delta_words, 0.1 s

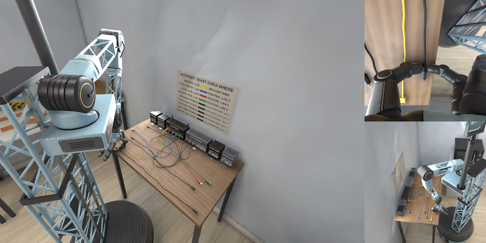R -431 875 906, -2 100 -4, -64 -4 -76, 9, tips 0 -17 158, 30 121 160, 0 15 160, -30 125 157. Base. Camera 881, 3 55 83, 100 -5 0

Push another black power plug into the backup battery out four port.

R close 7t500503500i500503497m500495500r500500500 B500500500
